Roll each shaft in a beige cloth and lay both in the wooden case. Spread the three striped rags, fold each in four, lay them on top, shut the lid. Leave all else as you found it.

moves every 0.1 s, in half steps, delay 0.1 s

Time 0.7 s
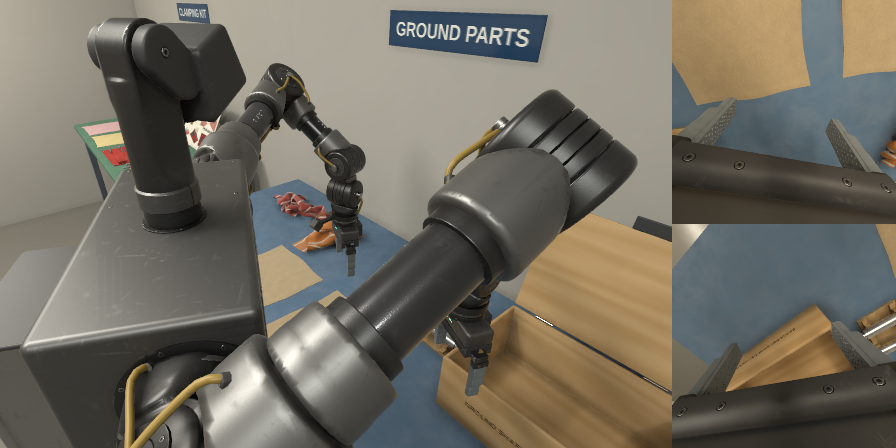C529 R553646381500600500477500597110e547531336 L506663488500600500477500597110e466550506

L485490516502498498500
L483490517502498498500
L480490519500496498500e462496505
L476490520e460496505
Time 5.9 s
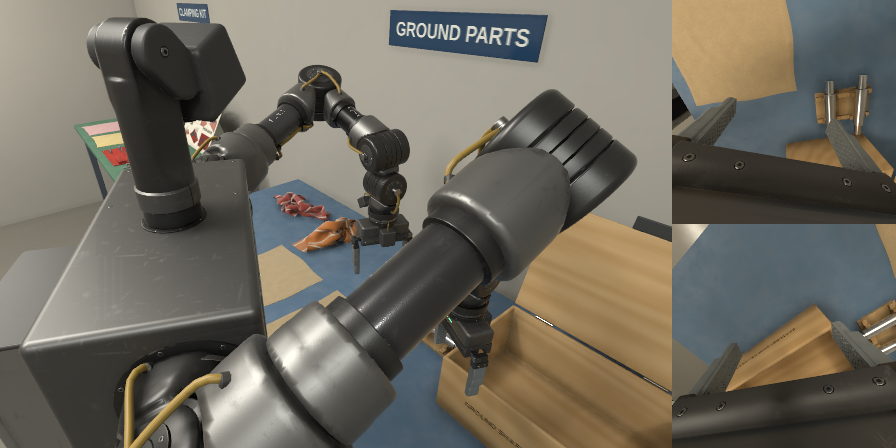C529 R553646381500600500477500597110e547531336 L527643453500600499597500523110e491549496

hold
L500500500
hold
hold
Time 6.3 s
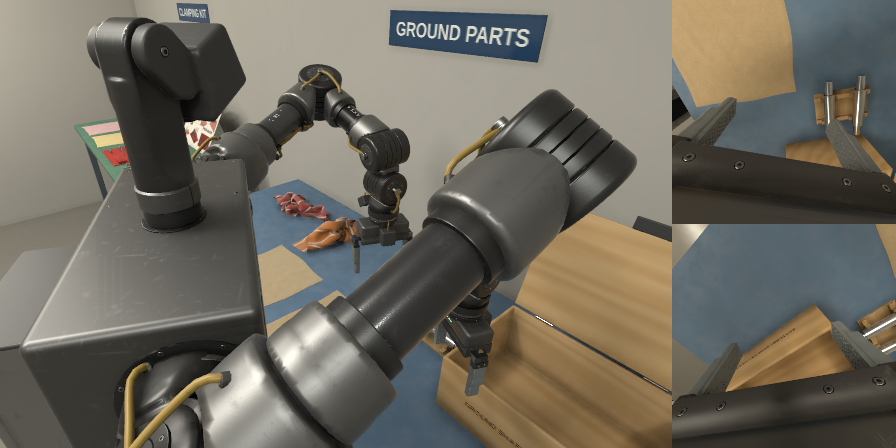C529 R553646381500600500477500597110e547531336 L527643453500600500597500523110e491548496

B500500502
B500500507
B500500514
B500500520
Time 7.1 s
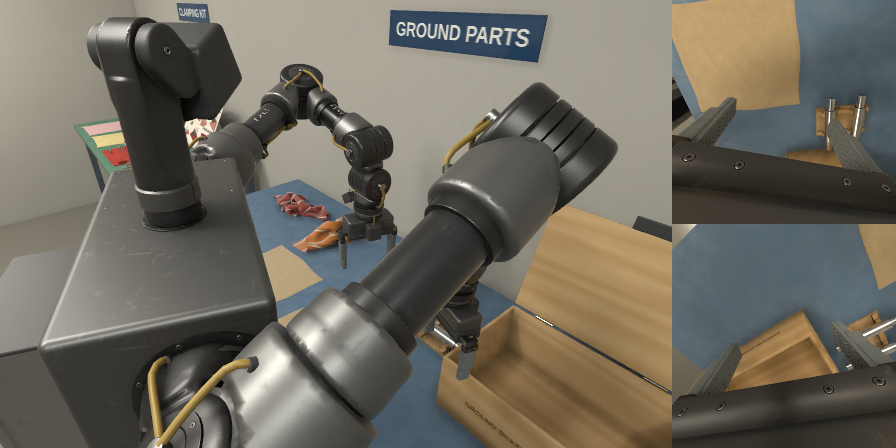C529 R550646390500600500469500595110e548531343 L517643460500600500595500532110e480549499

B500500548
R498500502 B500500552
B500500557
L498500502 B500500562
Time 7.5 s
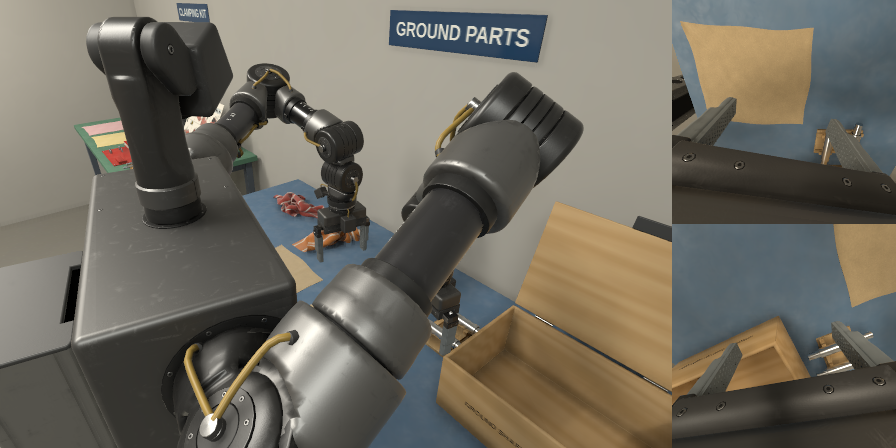C529 R543646405500600500456500590110e548531357 L501643469500600500590500544110e460549502

B500500565
B500500570
R498498500 B500500574
B500500577
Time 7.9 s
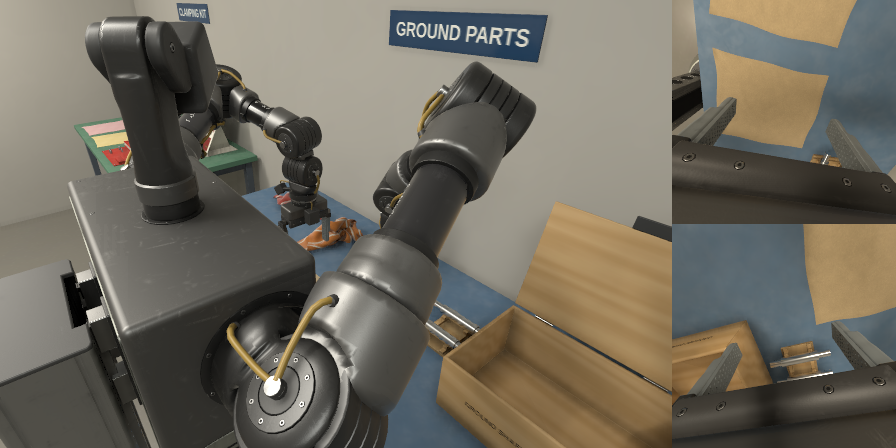C529 R531646423500600500440500580110e544531376 L477643478500600500580500560110e431549503

B500500581
L498498498 B500500584
B500500585
B500500587
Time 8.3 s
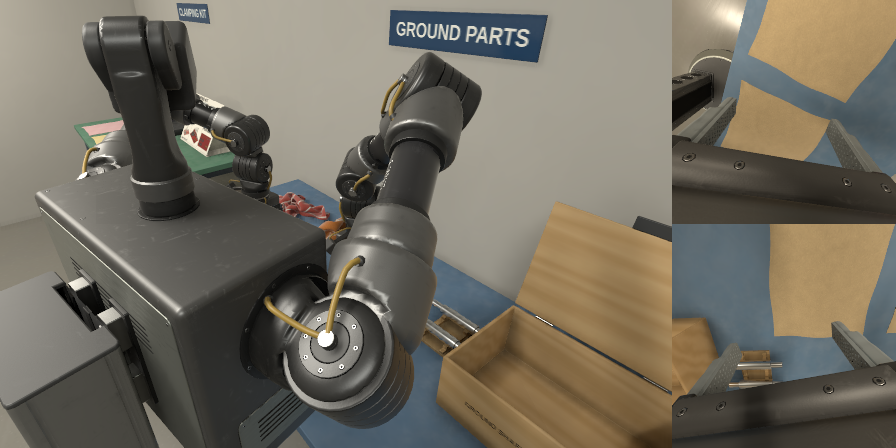C529 R511646441500600500423500564110e535531398 L446643483500600500564500577110e397549496

B500500588
R500500500 B500500590
B500500592
L498500500 B500500592
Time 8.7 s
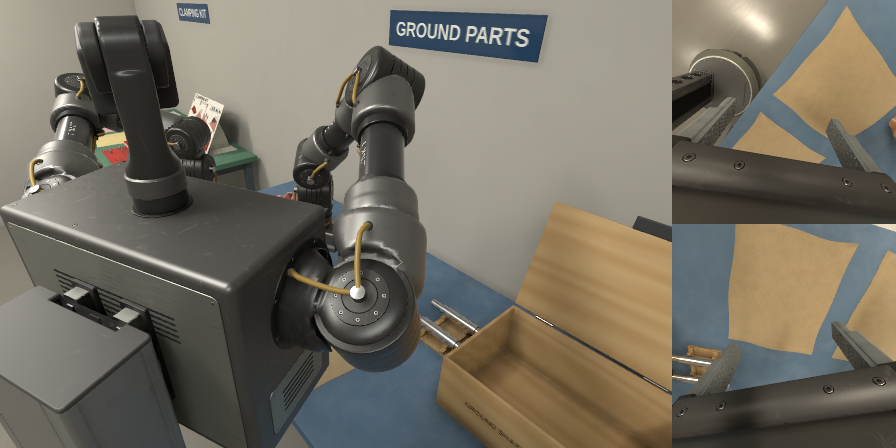C529 R486646455500600500409500542110e520531420 L413643479500600500542500591110e362549480

B500500591
B500500591
B500500591
B500500591
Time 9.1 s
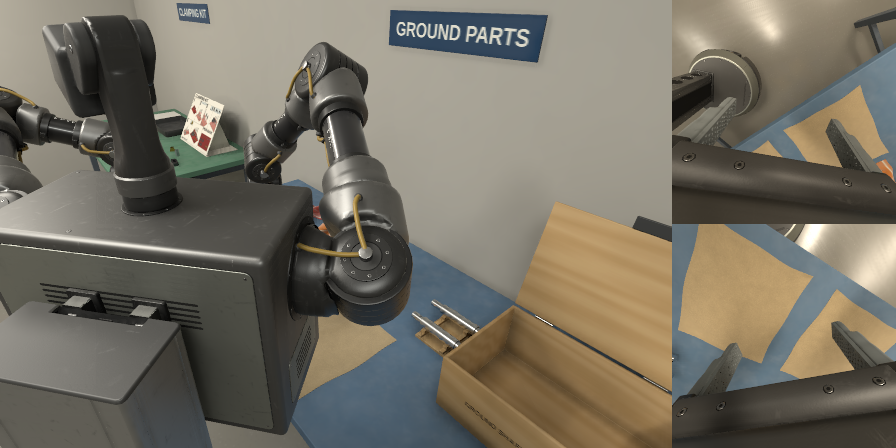C529 R457646463500600500402500517110e499531437 L380643467500600500517500598110e331549454

B500500589
B500500587
B500500585
B500500581
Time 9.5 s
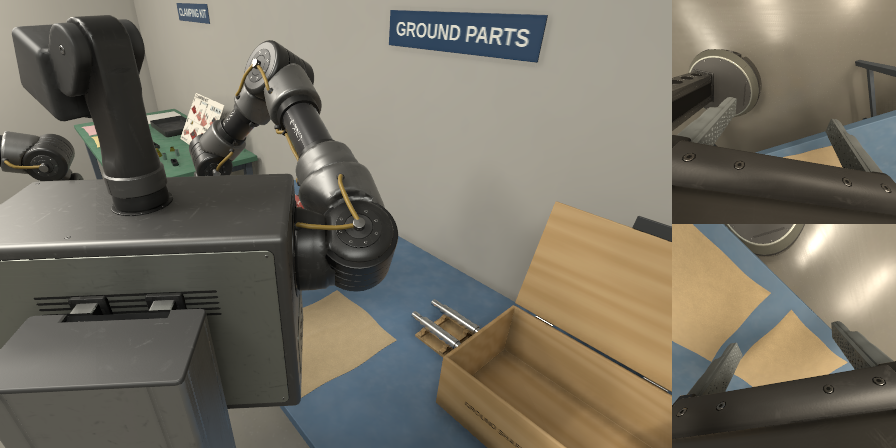C529 R428646462500600500400500492110e475531448 L353643447500600500492500600110e308549422

B500500580
B500500576
B500500572
L502500500 B500500568
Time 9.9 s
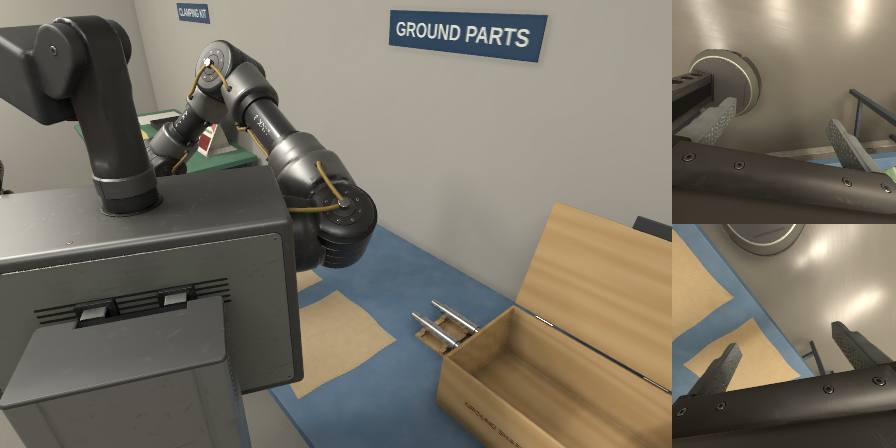C529 R404646456500600500404500470110e452531453 L333643424500600500470500595110e295549390

B500500563
R504500501 B500500560
B500500555
B500500551
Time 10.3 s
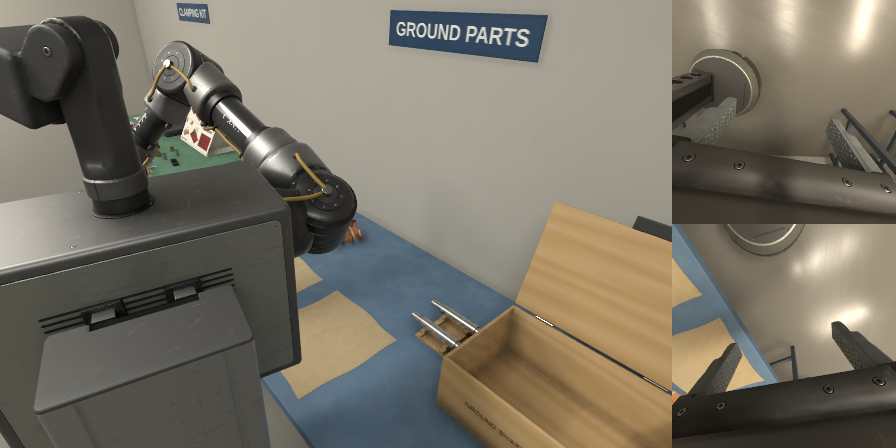C529 R385646447500600500411500454110e433531453 L322643404500600500454500589110e290549362

B500500545
B500500539
L502498502 B500500533
B500500528
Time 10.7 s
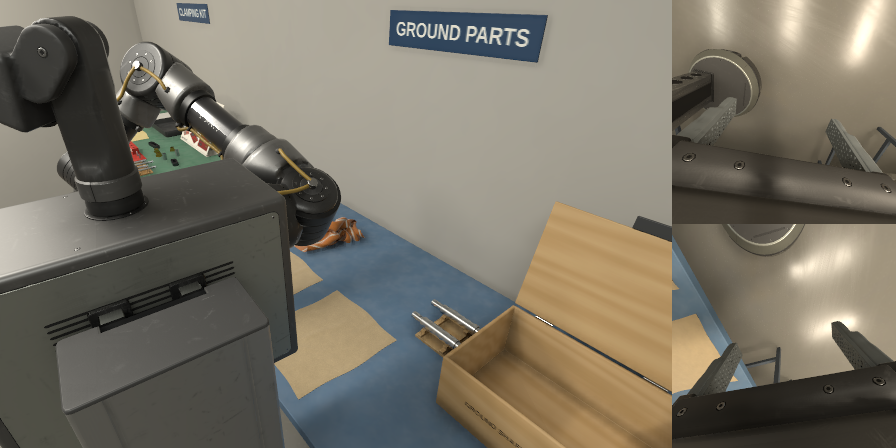C529 R374646439500600500418500443110e419531450 L316643388500600500443500582110e289549341

B500500522
L502500502 B500500517
R504500503 L502500502 B500500511
hold
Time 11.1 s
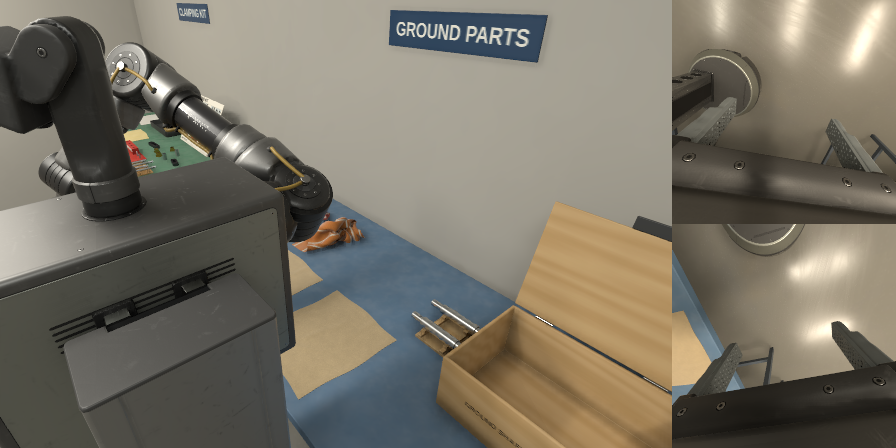C529 R368646435500600500421500438110e413531449 L314643381500600500438500579110e290549331

B505500501
B515500499
R500500502 B528500499
B540500499
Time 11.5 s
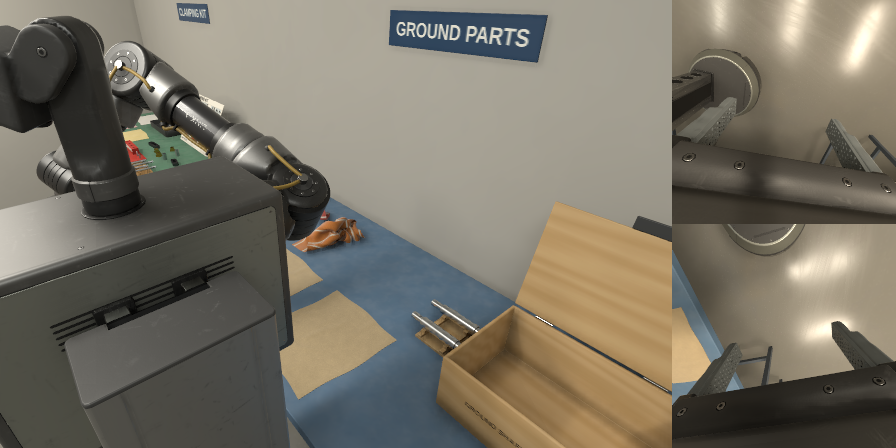C529 R367645437500600500422500438110e410531450 L312642382500600500438500578110e289549332

B551500499
B558500500
R497502504 B564500500
B568500500
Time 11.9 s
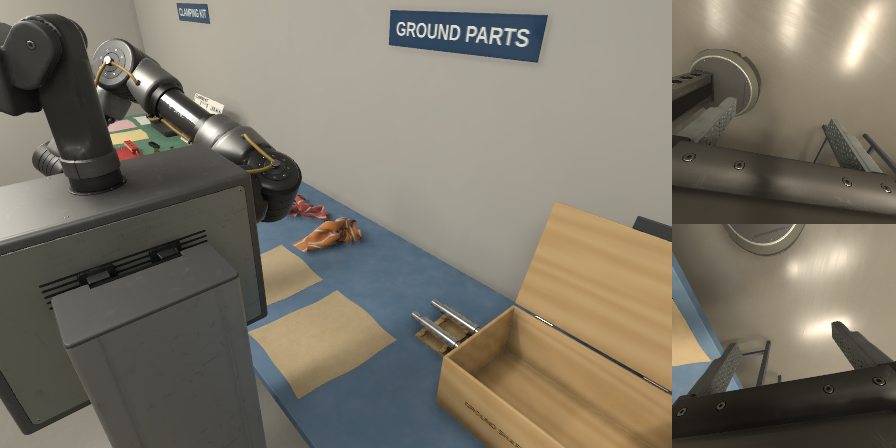C529 R353646454500600500421500438110e399531465 L298643400500600500438500578110e277549347

B568500499
B567500500
B563500500
B558500500
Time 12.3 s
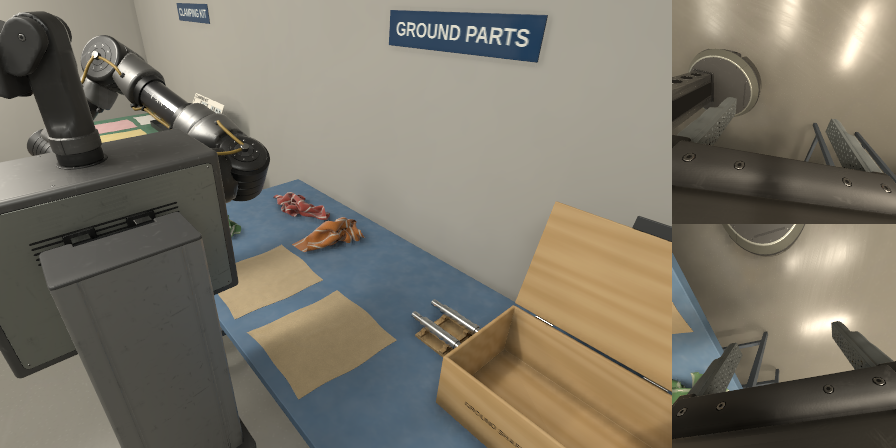C529 R336646476500600500421500438110e382531487 L281643422500600500438500578110e260549369

B549500499
B538500500
B527500500
B514500500
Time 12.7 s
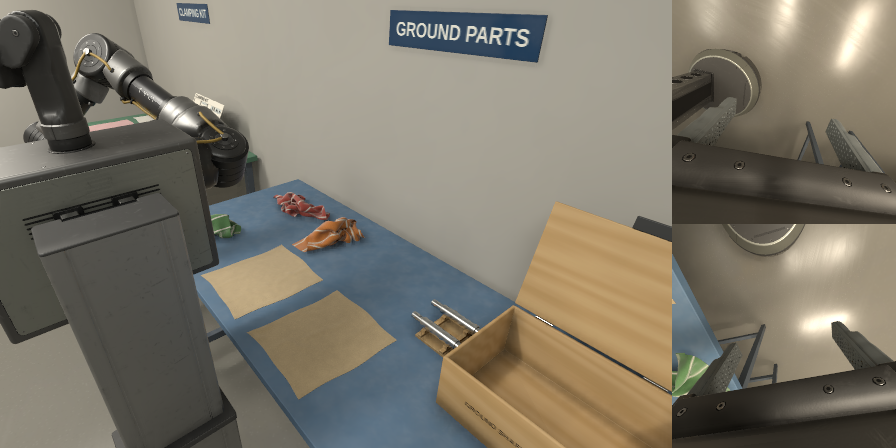C529 R324646492500600500421500438110e369531503 L269643437500600500438501578110e247549385

hold
hold
hold
hold
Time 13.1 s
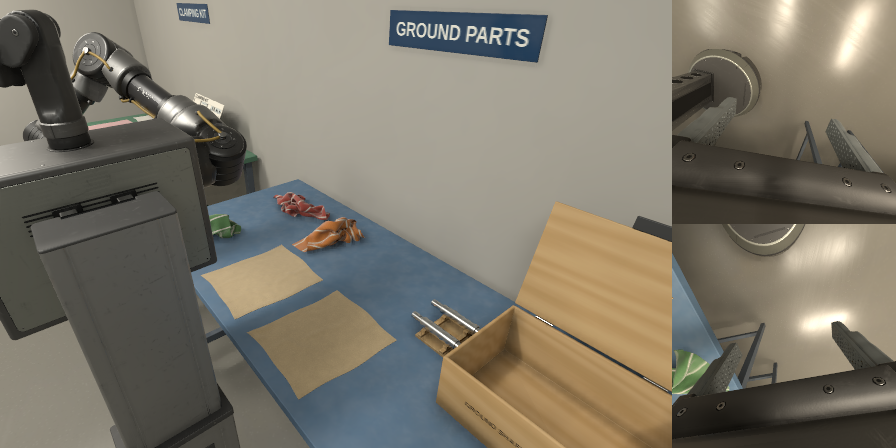C529 R323646492500600500421500438110e367531506 L269643438500600500438500579110e245549388

hold
hold
hold
hold
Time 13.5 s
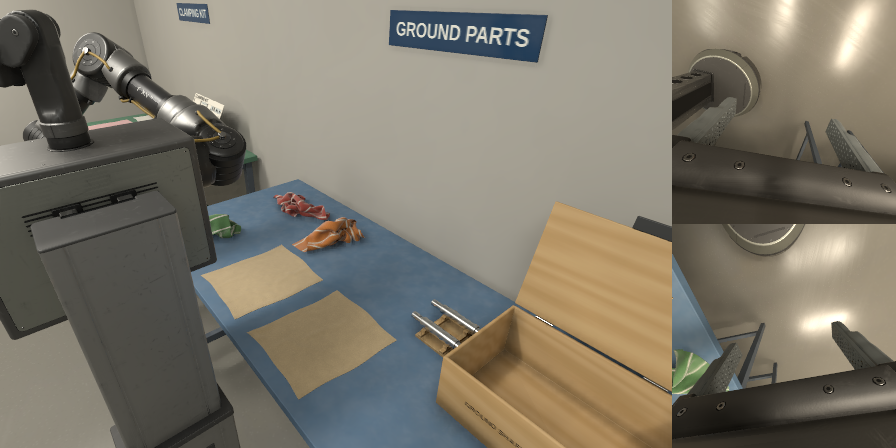C529 R323646493500600500421500438110e367531506 L268643438500600500438500579110e245549388

hold
hold
hold
B500500498
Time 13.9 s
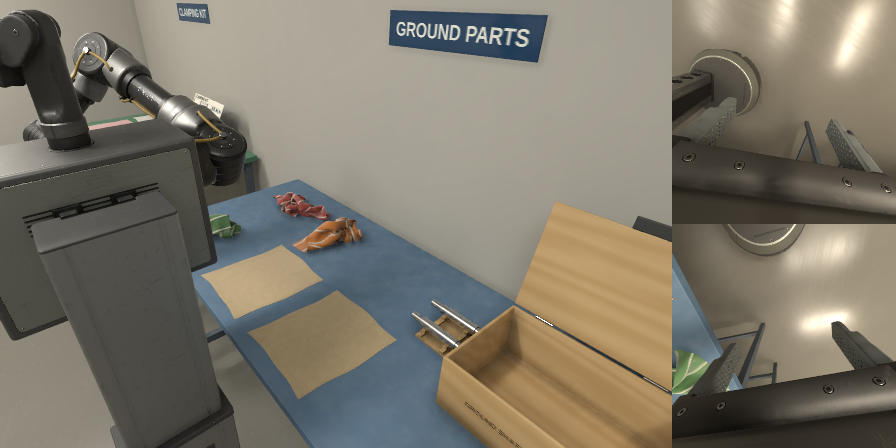C529 R323646492500600500421500438110e367531506 L268643438500600500438500579110e245549388

B500500493
B500500486
B500500478
B500500471
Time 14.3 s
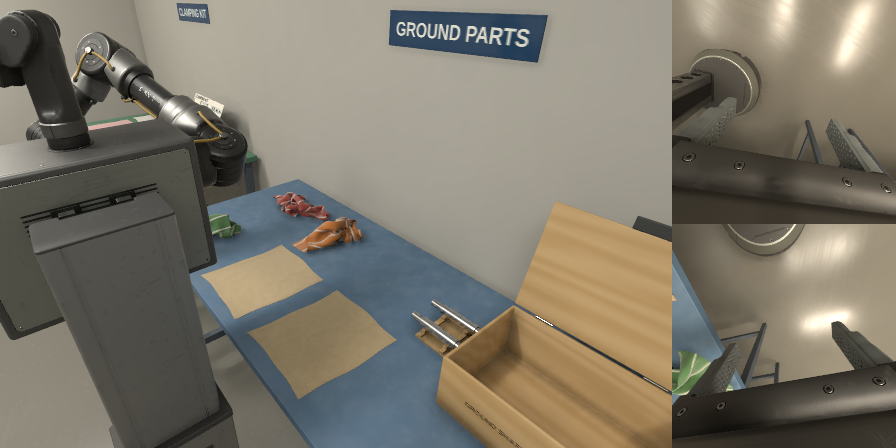C529 R325646494500600500420500440110e368531507 L269643441500600500440500580110e245549391

L501500504 B500500464
R502500502 B500500457
B500500451
B500500446
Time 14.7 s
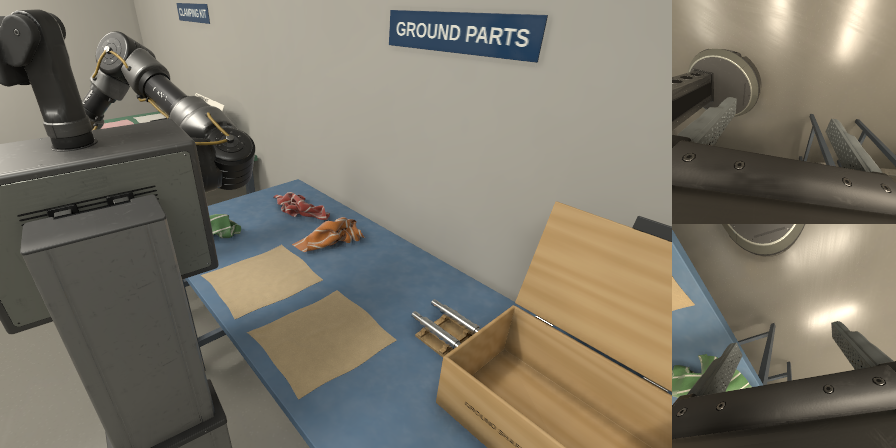C529 R335646502500600500414500449110e378531509 L274643455500600500449500586110e244549406

R504500501 L502498500 B500500440
B500500435
B500500429
B500500424
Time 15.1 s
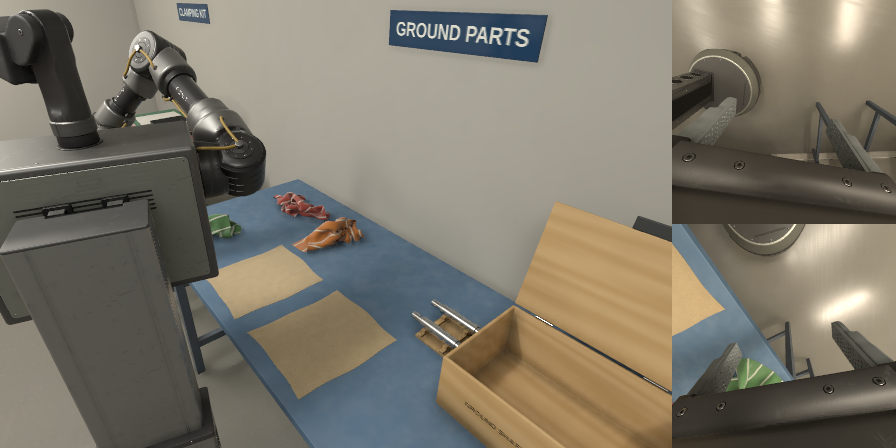C529 R353646511500600500406500465110e396531511 L284643476500600500465500594110e246548432

L504500503 B500500422
B500500418
B500500415
B500500413
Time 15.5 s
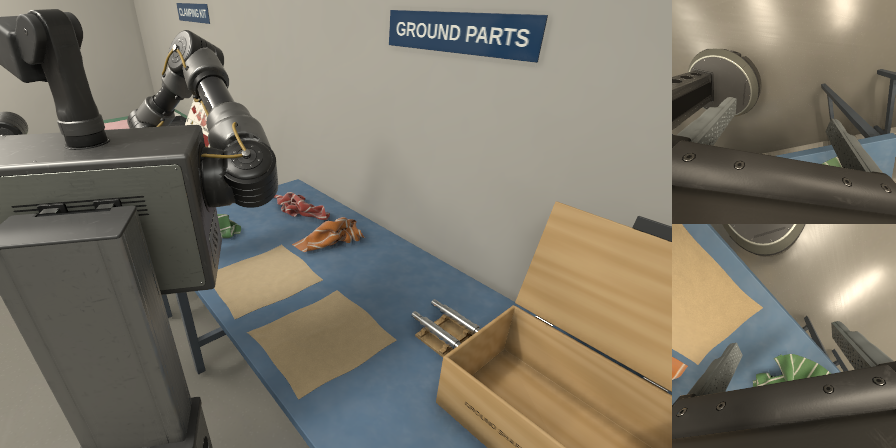C529 R378646519500600500401500487110e419531509 L303643500500600500487500599110e256549465

B500500410
B500500410
B500500410
B500500410
